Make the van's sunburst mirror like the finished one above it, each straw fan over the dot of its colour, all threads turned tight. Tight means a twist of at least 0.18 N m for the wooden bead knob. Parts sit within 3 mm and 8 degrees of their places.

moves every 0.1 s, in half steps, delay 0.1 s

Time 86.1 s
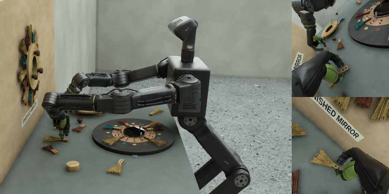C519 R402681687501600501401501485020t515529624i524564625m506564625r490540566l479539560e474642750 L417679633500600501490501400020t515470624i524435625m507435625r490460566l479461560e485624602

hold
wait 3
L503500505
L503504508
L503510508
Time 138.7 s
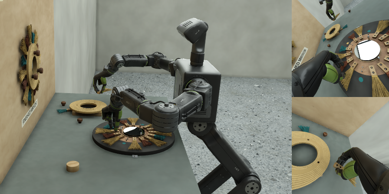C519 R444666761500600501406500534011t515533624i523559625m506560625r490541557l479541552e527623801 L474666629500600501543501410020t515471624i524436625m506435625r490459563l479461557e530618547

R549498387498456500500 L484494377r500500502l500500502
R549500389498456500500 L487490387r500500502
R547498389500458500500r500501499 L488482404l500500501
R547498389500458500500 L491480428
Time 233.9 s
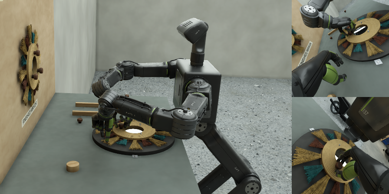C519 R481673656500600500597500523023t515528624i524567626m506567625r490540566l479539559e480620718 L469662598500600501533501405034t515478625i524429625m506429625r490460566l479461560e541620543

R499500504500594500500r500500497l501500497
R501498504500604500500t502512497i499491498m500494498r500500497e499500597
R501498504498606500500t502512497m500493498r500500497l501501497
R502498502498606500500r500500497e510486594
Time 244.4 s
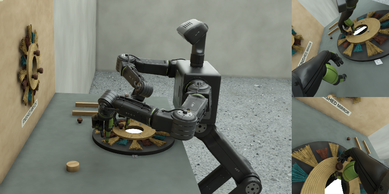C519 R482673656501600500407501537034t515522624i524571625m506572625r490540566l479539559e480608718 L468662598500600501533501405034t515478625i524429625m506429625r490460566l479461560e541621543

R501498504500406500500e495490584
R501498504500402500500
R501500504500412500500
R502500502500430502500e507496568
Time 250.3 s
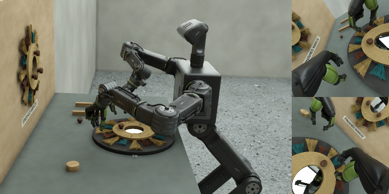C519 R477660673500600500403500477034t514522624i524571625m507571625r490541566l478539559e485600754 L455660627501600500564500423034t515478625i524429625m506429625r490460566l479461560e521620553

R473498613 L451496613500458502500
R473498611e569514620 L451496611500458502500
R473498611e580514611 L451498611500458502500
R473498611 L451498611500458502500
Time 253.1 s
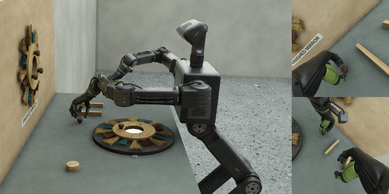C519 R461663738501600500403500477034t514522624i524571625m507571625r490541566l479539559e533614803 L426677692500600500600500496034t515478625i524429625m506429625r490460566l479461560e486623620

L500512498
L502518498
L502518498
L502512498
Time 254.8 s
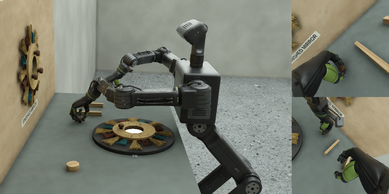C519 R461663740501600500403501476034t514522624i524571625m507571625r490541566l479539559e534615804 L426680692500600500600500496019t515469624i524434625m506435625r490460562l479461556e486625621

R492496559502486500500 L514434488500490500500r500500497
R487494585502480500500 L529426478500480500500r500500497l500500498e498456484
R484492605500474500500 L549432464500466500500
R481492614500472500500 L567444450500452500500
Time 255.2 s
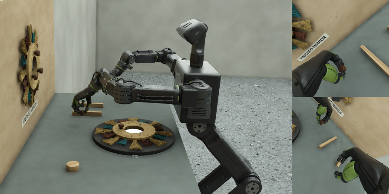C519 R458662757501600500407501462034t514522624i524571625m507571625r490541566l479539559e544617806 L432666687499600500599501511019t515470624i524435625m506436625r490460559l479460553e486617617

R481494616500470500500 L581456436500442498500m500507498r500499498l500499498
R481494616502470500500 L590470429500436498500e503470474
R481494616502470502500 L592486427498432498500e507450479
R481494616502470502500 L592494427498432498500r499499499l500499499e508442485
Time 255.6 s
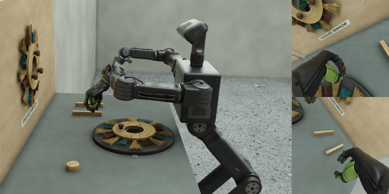C519 R453661786501600500419501441034t514522624i524571625m507571625r490541566l479539559e545617806 L452660671499600501581500559019t515469624i524435625m506436625r491459557l478459551e487610610

R480494618502470500500 L592496429498432498500e510444485
R481494611502474500500 L586498433498436498500e512446485
R485496595502478500500 L577500439498444498500r500498499e513450490
R491494571502482500500 L559498453498458498500e513456494
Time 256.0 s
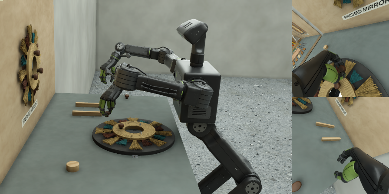C519 R450661807501600500430501428034t514522624i524571625m507571625r490541566l479539559e534615804 L467660659499600500552500585019t515469624i524435625m506436625r490458556l478458551e490598606

R494494546502488500500 L538498469498472498500e510466499
R497496522502494500500 L522500483500484498500e505482505
R501496508 Le501494504
hold
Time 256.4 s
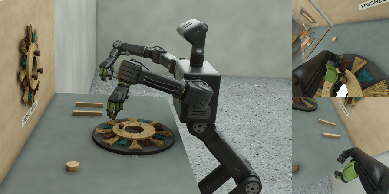C519 R448661813501600500435501424034t514522624i524571625m507571625r490541566l479539559e527615801 L473660655500600500540500592019t515469624i524435625m506436625r490457556l478458551e491594605

hold
hold
B496501500
B485506500
B471511500
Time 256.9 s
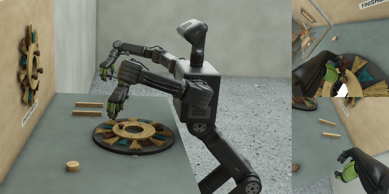C519 R449661813501600500435501424034t514522624i524571625m507571625r490541566l479539559e530614800 L473660655501600500540500592019t515469624i524435625m506436625r490457556l478458551e494594605

L513494494500500502500 B458516499
B451519499
B449520499
B454518500
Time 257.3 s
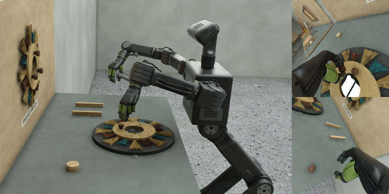C519 R470660807501600501434501425034t514522624i524571625m507571625r490541566l479539559e552614795 L493659649500600500540500592019t515469624i524435625m506436625r490457556l478458551e514593598

B464513500
B479508500
R492506501500500500500 L492502503
hold
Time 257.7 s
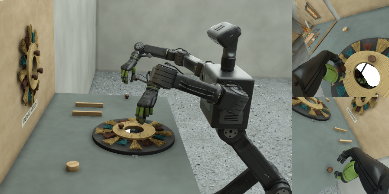C519 R484660803500600501434501425034t514522624i524571625m507571625r490541566l479539559e561615791 L507659645499600500540501592019t515469624i524435625m506436625r490457556l478458551e525594596

hold
hold
Li498509497
hold
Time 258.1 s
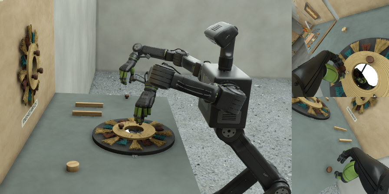C519 R481661803501600500434501425034t514522624i524571625m507571625r490541566l479539559e561615791 L505660645500600500540500592019t515469624i524435625m506436625r490457556l478458551e524594595

hold
hold
hold
hold
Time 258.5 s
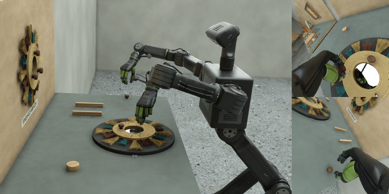C519 R482661803501600501434501425034t514522624i524571625m507571625r490541566l479539559e561615791 L506660645500600500540500592019t515470624i523435625m506436625r490457556l478458551e524594595

R504494499
R504492499 L504498499e503486506
R502496496 L504498499e505480509
R502508496 L504502499e505482509
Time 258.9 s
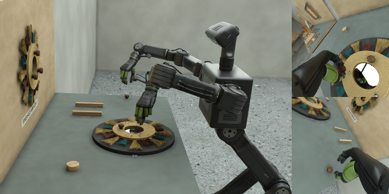C519 R482660803501600501434501425034t514522624i524571625m507571625r490541566l479539559e561614791 L506660645500600500540500592019t515470624i523435625m506436625r490457556l478458551e525591596

R502528498 L504520499e502488512
R502546498 L502534498e500494516
R502556498 L502534498e498500514
R504558499 L502526498
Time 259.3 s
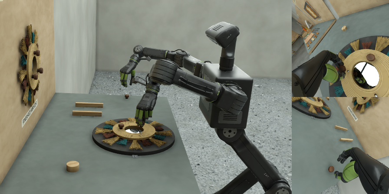C519 R482668803501600501434501425034t514522624i524571625m507571625r490541566l479539559e561617791 L506665645500600500540500592019t515470624i523435625m506436625r490457556l478458551e525590599

R502546498500500500500 L502516498
R502528496 L502508498t500485496m500506498
R502514496
R504506499
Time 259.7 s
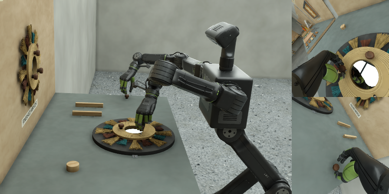C519 R482677803501600500434501425034t514522624i524571625m507571625r490541566l479539559e561619791 L506668645500600500540500592020t514470624i523435625m506436625r490457556l478458551e524591599

hold
hold
hold
L502500496502500500500
L505500495
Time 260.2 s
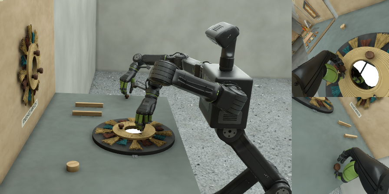C519 R482678803501600500434501425034t514522624i524571625m507571625r490541566l479539559e561620791 L506668645500600500540500592019t514470624i523435625m506436625r490457556l478458551e525591599

L505502495
L502504496
L502508498
L502508498
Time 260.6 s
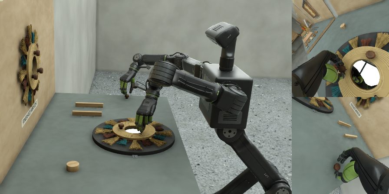C519 R482678803501600500434501425034t514522624i524571625m507571625r490541566l479539559e561620791 L506669645500600500540500592019t514470624i523435625m506436625r490457556l478458551e524592598

L502510498
L502498498t503485495
hold
hold
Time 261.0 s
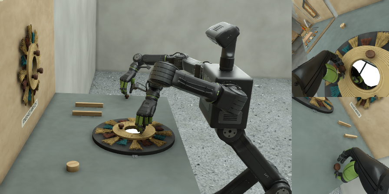C519 R482678803501600500434501425034t514522624i524571625m507571625r490541566l479539559e561620791 L506670645500600500540500592019t514470624i523435625m506436625r490457556l478458551e524592598

hold
hold
hold
hold
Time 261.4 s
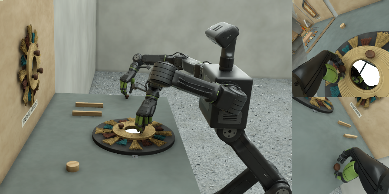C519 R482678803501600500434501425034t514522624i524571625m507571625r490541566l479539559e561620791 L506670645500600500540500592020t514470624i523435625m506436625r490457556l478458551e524592598

L500498500
L500500502
L500502500
L501502496
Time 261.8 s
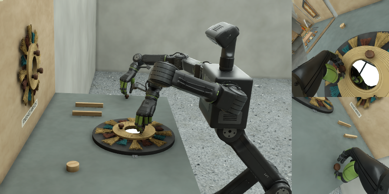C519 R482678803501600500434501425034t514522624i524571625m507571625r490541566l479539559e561620791 L506670645500600500540500592019t514470624i523435625m506436625r490457556l478458551e524593599

L501500494
L503498492
L505498495
L505500495
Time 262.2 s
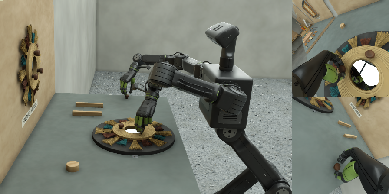C519 R482678803501600500434501425034t514522624i524571625m507571625r490541566l479539559e561620791 L506671645500600501540499592020t514470624i523436625m506436625r490457556l478458551e524593598

L506502497
L506502499
L506502501
L504502502
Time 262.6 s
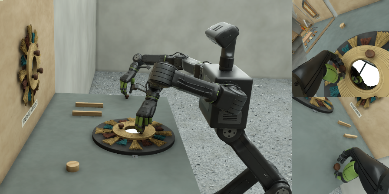C519 R482678803501600500434501425034t514522624i524571625m507571625r490541566l479539559e561620791 L506671645500600500540500592019t515470624i523435625m506437625r490457556l478458551e524593599

hold
L502500500
hold
L502500496
hold
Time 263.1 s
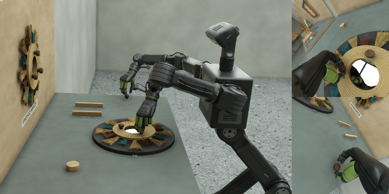C519 R482678803501600500434501425034t514522624i524571625m507571625r490541566l479539559e561620791 L506671645500600500540500592019t515470624i523435625m506437625r490457556l478458551e524593599

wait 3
L502502498
hold
hold
L502504498500520500500
L502506498500546500500
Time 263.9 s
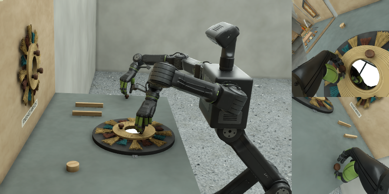C519 R482678803501600500434501425034t514522624i524571625m507571625r490541566l479539559e561620791 L506671645500600500545500589019t515470624i523435625m506437625r490457556l478458551e524593598

L502504498502578500500
L502504498502604498500e520484436
L502504498500616498500t500485496
L504504499500620500500e538490406
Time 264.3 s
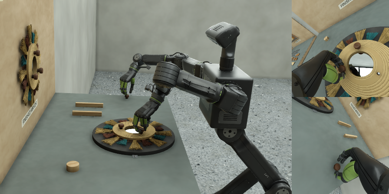C519 R482678803501600500434501425034t514522624i524571625m507571625r490541566l479539559e561620791 L506671645501600500591499540019t515470624i523435625m506437625r490457556l478458551e528590585

L504502499502620500500
L504502499502618500500e554506398
L504502499502608500500
L506504499500596500500
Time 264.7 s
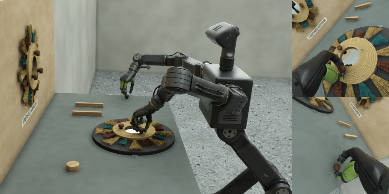C519 R482678803501600500434501425034t514522624i524571625m507571625r490541566l479539559e561620791 L506671644501600500591499459019t514470624i523435625m506436625r490457556l478458551e539590565

L506504499502582500500e527484477
L506504499502564500500e518464504
L506502499502548500500
L504502499500542500500e502476516
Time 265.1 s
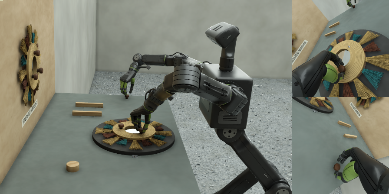C519 R482678803501600500434501425034t514522624i524571625m507571625r490541566l479539559e561620791 L506671644500600500561500421019t513470624i523435625m506436625r490457556l478458551e543583563

L504502499500542500500e497512496
L504502499500542500500t504485496e492554471
L504504499500546500500e490592456
L504502499502558498500e487616458
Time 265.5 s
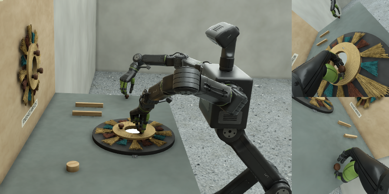C519 R482678803501600500434501425034t514522624i524571625m507571625r490541566l479539559e561620791 L506671645499600500534500406019t513470624i523436625m506436625r490457556l478458551e543593558

L504502497502568498500e483616478
L504504497500576500500e473608505
L502504496498592500500e462594529
L502504496500610500500
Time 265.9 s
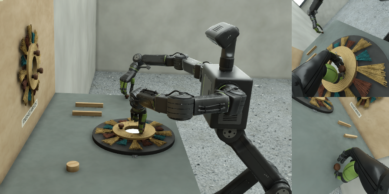C519 R482678803501600500434501425034t514522624i524571625m507571625r490541566l479539559e561620791 L505671645499600500478500402019t514470624i523435625m506436625r490457556l478458551e537615558

L502504496500618498500
L502504496500618500500e444516592
L502504498500620500500e449496598
L502502496498620500500e454486605
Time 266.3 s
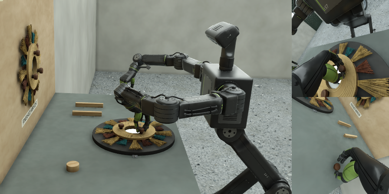C519 R482678803501600500434501425034t514522624i524571625m507571625r490541566l479539559e561619791 L505671645499600501412500453019t514470624i523435625m506436625r490457556l478458551e526619576

L502502496498618500500e465482598
L502500496498614500500e477470586
L502498496498596500500e485458573
L502498496498572500500e494462550
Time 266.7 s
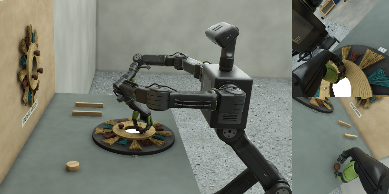C519 R482678803501600500434501425034t514522624i524571625m507571625r490541566l479539559e561619791 L505671645500600501405500531020t514470624i523435625m506436625r490457556l478458551e521612593

L502498496500538500500
hold
L501498496500502502500
hold
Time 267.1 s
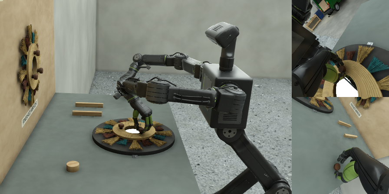C519 R482678803501600500434501425034t514522624i524571625m507571625r490541566l479539559e561620791 L506671645500600501412500547019t514470624i523435625m506436625r490457556l478458551e521610596

hold
L501496496
L501494496
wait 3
L501500496500496500500t501492498i500504499m500503499
L501504496500490500500t500499500i500500501m500501500
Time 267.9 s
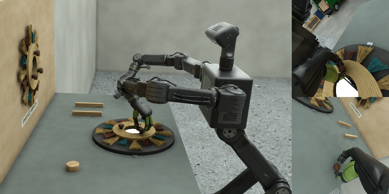C519 R482678803501600500434501425034t514522624i524571625m507571625r490541566l479539559e561620791 L506671645500600501412500547020t514470624i523435625m506436625r490457556l478458551e521610596

L501504496500478500500t500502500i500498500m500498500
L501502496500462500500t500504500i500496500m500496500e502502488
L502502496500432500500t501507500i500493500m500493500r500501502l500501501
L502498496500404500500t502506500m500493500r500503503l501503503e514506441
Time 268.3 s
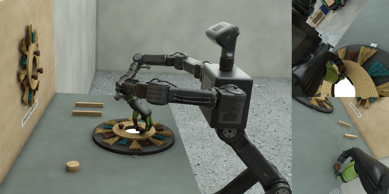C519 R482678803501600500434501425034t514522624i524571625m507571625r490541566l479539559e561620791 L505672645500600500404500527026t514474624i523433625m506433625r490457556l478458551e521611592

L502496498500392500500t501503500i500498500m500496500r500502506l500501504
L502496498500388500500r500501504l500501503e529500417
L504498499502388500500m500501500r500500503l500499504
L504496497502388500500r500500502l501501505e548486407
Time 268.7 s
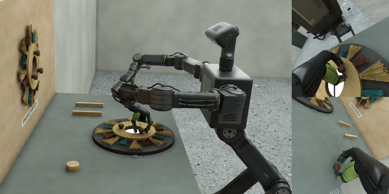C519 R482678803501600500434501425034t514522624i524571625m507571625r490541566l479539559e561620791 L505672645500600500414500450035t515478624i523429625m506428625r490459561l478460555e527611574

L504496497502388500500r500500502
L504496499502390500500r500500502e554466428
L504496501502400500500r500500502
L502496500500410500500r500500502e538442471
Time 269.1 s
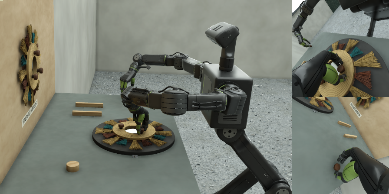C519 R482678803501600500434501425034t514522624i524571625m507571625r490541566l479539559e561619791 L506672644500600500477500403034t515478624i523429625m506429625r490460564l479461559e538605559

L504498501500426500500r500500502
L504496501502450500500
L504496501502468500500
L502498498500474500500e504456517
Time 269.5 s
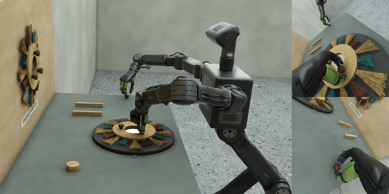C519 R482678803501600500434501425034t514522624i524571625m507571625r490541566l479539559e561620791 L506672645500600501524500403034t515478624i523429625m506429625r490460566l479461559e542594558

L502498498500476500500
L502498500500476500500e504442535
L502500500500476500500
L502498500500476500500e504426559
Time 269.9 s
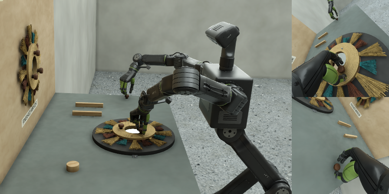C519 R482678803501600501434501425034t514522624i524571625m507571625r490541566l479539559e561620791 L506672644500600500541500409034t515478624i523429625m506429625r490460566l479461559e543582565

L502496498500476500500e505436555
L504498497500472500500e502480518
L504500497500458498500
L500498498500446500500
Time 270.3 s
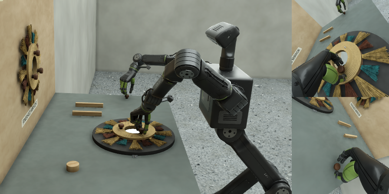C519 R482678804501600500434501425034t514522624i524571625m507571625r490541566l479539559e561620791 L507672645501600500558500419034t515478624i523429625m506429625r490460566l479461559e544578568

L498496498500442502500
L500496500500432502500e477528509
L502498502500410500500
L502498502500394500500e450502576
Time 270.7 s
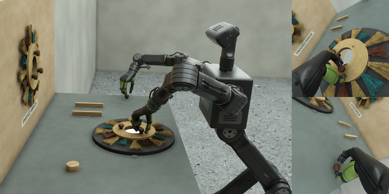C519 R482678803501600501434501425034t514522624i524571625m507571625r490541566l479539559e561620791 L506672644500600500589500455034t515478624i523429625m506429625r490460566l479461559e538586568

L502498500500390500500
L500498498498388500500e454494605
L501500496498388498500
L502500498498396500500
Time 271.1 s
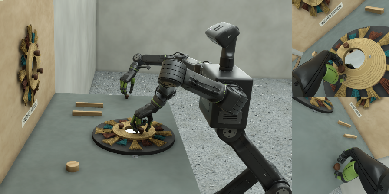C519 R482678803501600500434501425034t514522624i524571625m507571625r490541566l479539559e561620791 L506671645500600501594500535034t515478624i523429625m506429625r490460566l479461559e529586588

L504500499498416500500
L504500499498442498500
L502498498500472498500
hold
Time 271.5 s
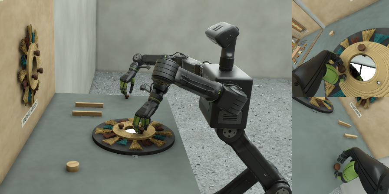C519 R482678803501600500434501425034t514522624i524571625m507571625r490541566l479539559e561620791 L506672645500600500562500578034t515478624i523429625m506429625r490460566l479461559e526589597

hold
L502498498500504502500t500495500i500504500m500505500
L502496498500512502500t500488500i500511500m500512500
L502498498500528500500i500511500
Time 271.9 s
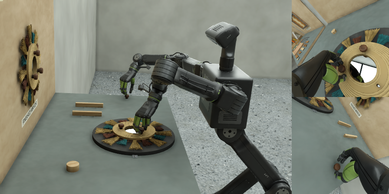C519 R482678803501600500434501425034t514522624i524571625m507571625r490541566l479539559e561620791 L506672645500600500563500578030t515476624i523431625m506431625r490460566l479461559e526589596

L502498496500546500500t500497499i500500499m500500499
L504500499500574500500t501493497i499501498m500501497r500500498l500500498
L504500499500598500500t501486495i499504498m500504497r500500497l501500497e526492425
L502498498502608500500i499506498
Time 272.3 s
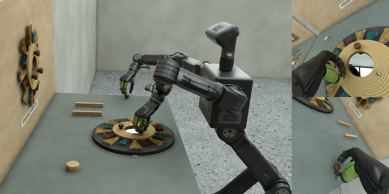C519 R482678803501600500434501425034t514522624i524571625m507571625r490541566l479539559e561620791 L506672645500600500590500544022t516470624i524433625m506434625r490460565l479461559e529587585

L502496496502610500500t500486496i499508498m500508498r500500497l501499497e545500399
L502498496502610500500i499508498r500500497
L502498498500608500500l500500498e548500424
L502498498500594500500r500500497l500500498
